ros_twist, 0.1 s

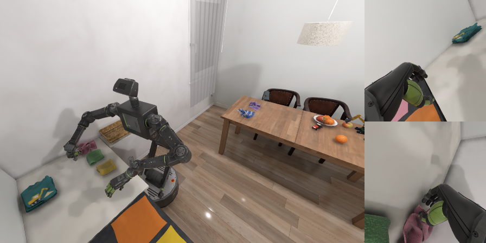R 388 -549 790, -62 -34 -71, 73 -59 -35, 25, tips 15 28 124, 21 67 125, 4 68 125, -12 66 122, -28 68 109. L 473 171 930, 37 -20 -91, -81 41 -42, 51, tips 15 -14 125, 21 -80 125, 4 -80 126, -13 -81 122, -28 -82 110. Base. Camera 636 794 1774, -69 -43 -58, -50 86 -4

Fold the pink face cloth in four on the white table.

right_twist: {linear: {x: -0.005, y: 0.005, z: 0.003}, angular: {x: 0.00, y: 0.00, z: 0.00}}
right_gripper: {position: 0.018}
right_thumb: {thumb_x: 0.000, thumb_y: 0.000, thumb_z: 0.000}
right_index: {index_x: -0.001, index_y: -0.011, index_z: 0.000}
right_middle: {middle_x: 0.000, middle_y: -0.010, middle_z: 0.000}
right_ring: {ring_x: 0.000, ring_y: -0.010, ring_z: 0.000}
right_little: {little_x: 0.000, little_y: -0.013, little_z: 0.000}
left_twist: {linear: {x: 0.000, y: 0.000, z: 0.000}, angular: {x: 0.00, y: 0.00, z: 0.00}}
left_gripper: {position: 0.051}
left_thumb: {thumb_x: 0.000, thumb_y: 0.000, thumb_z: 0.000}
left_index: {index_x: 0.000, index_y: 0.000, index_z: 0.000}
left_middle: {middle_x: 0.000, middle_y: 0.000, middle_z: 0.000}
left_ring: {ring_x: 0.000, ring_y: 0.000, ring_z: 0.000}
left_little: {little_x: 0.000, little_y: 0.000, little_z: 0.000}
cmd_vel: {linear: {x: 0.000, y: 0.000}, angular: {z: 0.00}}
